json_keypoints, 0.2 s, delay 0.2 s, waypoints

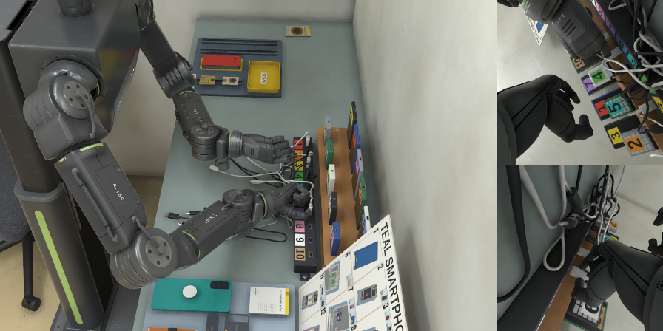R 550 -69 48, 93 -11 -34, 12 99 2, 5, tips 11 28 90, 15 53 92, 6 37 53, -9 36 47, -18 35 43. L 484 45 139, 79 60 -14, -61 77 -18, 13, tips 14 -22 90, 14 -57 91, 5 -36 62, -8 -34 56, -18 -33 50. Base. Camera 492 -991 1109, -7 70 -71, 99 11 0
{"right": {"points": [437.6, -56.3, 89.2, 548.1, -81.5, 47.9, 551.1, -56.7, 48.3], "thumb": [11.2, 27.8, 89.9], "index": [14.6, 53.3, 91.9], "middle": [5.7, 37.3, 53.1], "ring": [-8.6, 36.1, 47.0], "little": [-18.3, 34.7, 42.6]}, "left": {"points": [389.6, -26.9, 155.8, 474.3, 57.4, 136.3, 494.3, 32.3, 142.1], "thumb": [14.2, -21.6, 90.2], "index": [14.3, -57.3, 91.5], "middle": [5.5, -36.4, 62.5], "ring": [-8.5, -33.8, 55.6], "little": [-18.0, -33.2, 50.2]}, "base": [0.0, 0.0, 0.000]}

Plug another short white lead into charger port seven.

{"right": {"points": [437.6, -72.8, 105.1, 550.8, -79.2, 63.9, 549.6, -54.5, 64.0], "thumb": [11.5, 27.7, 89.5], "index": [14.3, 53.6, 91.9], "middle": [5.7, 36.4, 54.1], "ring": [-8.2, 34.5, 47.4], "little": [-18.0, 34.7, 42.5]}, "left": {"points": [390.1, -26.6, 156.7, 474.4, 58.0, 136.3, 495.1, 32.2, 142.2], "thumb": [13.7, -21.1, 90.5], "index": [14.4, -58.2, 91.8], "middle": [5.5, -37.0, 62.4], "ring": [-8.5, -33.9, 55.9], "little": [-17.2, -33.3, 50.2]}, "base": [0.2, 0.6, 0.001]}
